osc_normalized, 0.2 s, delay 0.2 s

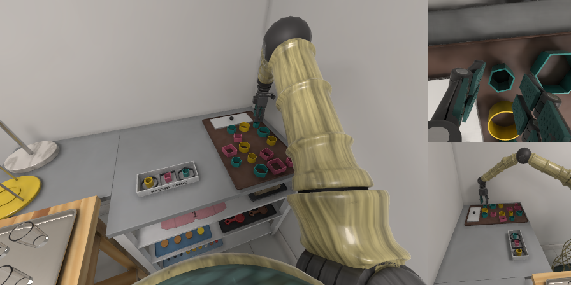R 835 -653 916, -2 1 -100, -89 46 2, 48. Base. Head -24 41. Camera 128 -35 1478, 69 -31 -66, -41 -91 0

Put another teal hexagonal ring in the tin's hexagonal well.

[-0.004, 0.012, 0.002, 0.000, 0.000, 0.000, 0.15, 0.000, 0.000, 0.000, 0.000, 0.000]
